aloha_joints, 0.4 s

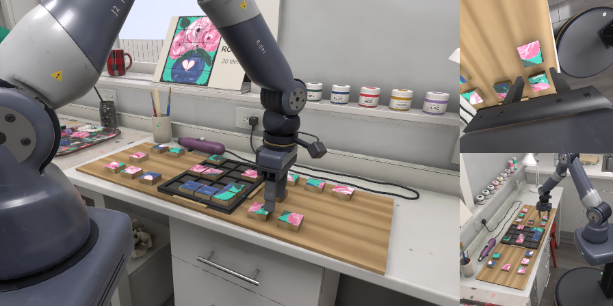R joints 58 46 94 1 40 60, 294 -366 62, 1 0 -100, -88 47 -1, 56. Torso joints 491. Base. Camera -276 -266 381, 94 0 -35, 0 -100 1
[1.007, 0.800, 1.643, 0.011, 0.697, 1.048, 0.51, 0.491, 0.000, 0.000, 0.000]

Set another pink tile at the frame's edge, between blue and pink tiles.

[1.079, 0.840, 1.576, 0.000, 0.717, 0.974, 0.51, 0.491, 0.000, 0.000, 0.000]
